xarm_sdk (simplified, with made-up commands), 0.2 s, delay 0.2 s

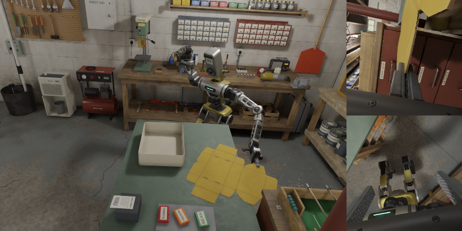R 310 -142 1228, 0 0 -100, 0 -100 0, 110. L 547 713 869, 83 55 -10, -10 -3 -99, 2. Base. Camera 1843 1042 1926, -66 -56 -50, -67 74 5
right.set_servo_cartesian([310.2, -142.5, 1228.2, 180.0, 0.0, 0.0])
right.set_gripper_position(850)
left.set_servo_cartesian([547.0, 712.7, 868.5, -95.7, 1.9, -56.4])
left.set_gripper_position(17)
base.move(0.0, 0.0, 0.0)

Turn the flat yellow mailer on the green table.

left.set_servo_cartesian([518.1, 707.3, 869.3, -95.7, 2.0, -60.4])
left.set_gripper_position(0)
